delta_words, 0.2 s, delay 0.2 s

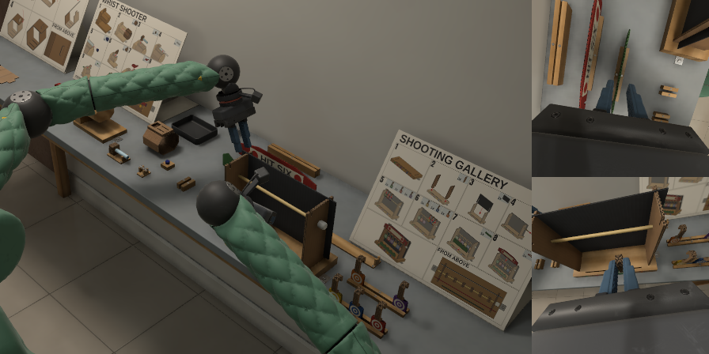R 43 947 1163, 46 64 61, 80 -1 -60, 11. L -18 1022 1559, 27 93 -25, -68 0 -73, 24. Base. Camera 1124, 3 58 81, 100 -4 0

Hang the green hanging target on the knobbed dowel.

R left 69 down 2 away 72 tipaway 0 close 11 L left 1 tipaway 0
